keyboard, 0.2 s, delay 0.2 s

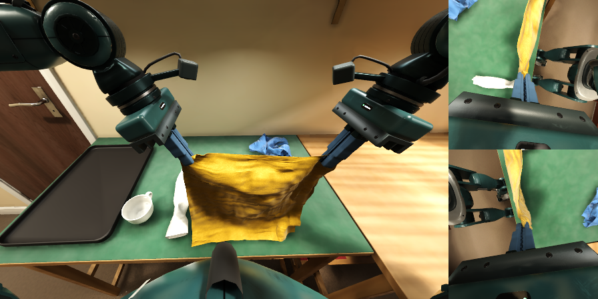R 204 209 218, -31 95 -1, 0 1 100, 2. L -73 207 223, 40 92 0, -1 0 -100, 2. Base. Head 0 40. Camera 1311, 0 64 77, 100 0 0

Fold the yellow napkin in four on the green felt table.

R> f16 w16 l1 x2 L> f15 w16 j1 x1
